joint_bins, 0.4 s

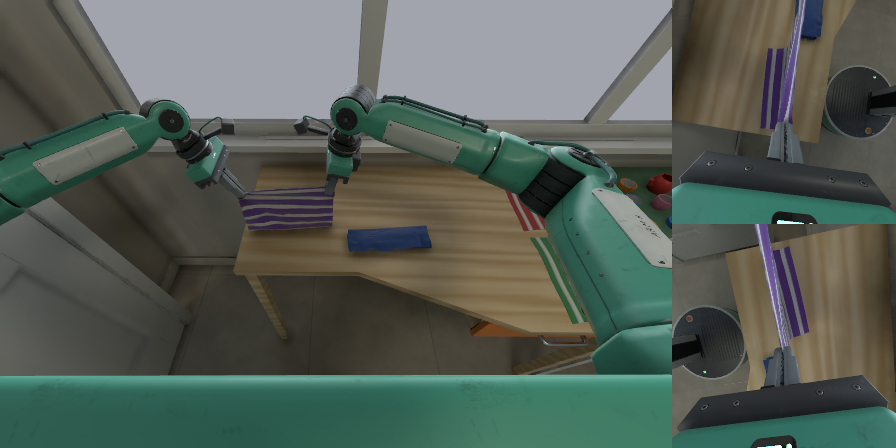R joints 77 20 -78 91 82 -85 -21, 603 16 929, 1 23 -97, 100 -1 1, 2. L joints 77 54 -80 98 100 -74 -49, 601 240 923, 0 -40 -91, -100 0 0, 2. Torso joints 611. Base. Head 0 52. Camera 131 1 1395, 61 0 -79, 0 -100 0

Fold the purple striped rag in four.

120 133 124 144 120 133 139 4 120 137 123 144 122 139 133 0 128 128 128 128 128 128
